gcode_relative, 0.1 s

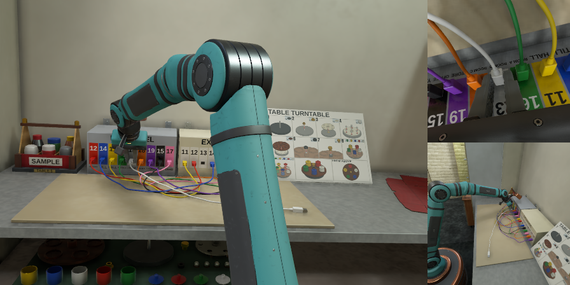R 911 196 67, 58 -9 -81, 16 99 1, 16. Camera -344 260 381, 94 -27 -19, -26 -96 6

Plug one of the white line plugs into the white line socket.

G91 G1 X-0.2 Y0.2 Z0.3 A0.0 B0.0 C0.0 S28.8
